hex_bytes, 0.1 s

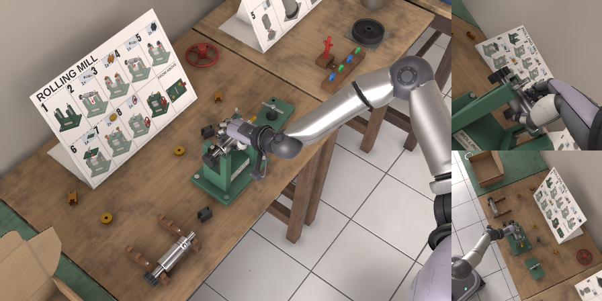R 8 1093 827, -28 91 32, -75 -41 51, 29, tips 12 18 104, 19 60 105, 3 60 105, -10 59 102. Base. Camera 1241, 0 81 59, 100 0 0

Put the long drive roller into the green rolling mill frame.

8157BF88F800800800D28800800800800800800800800800800800800800800800
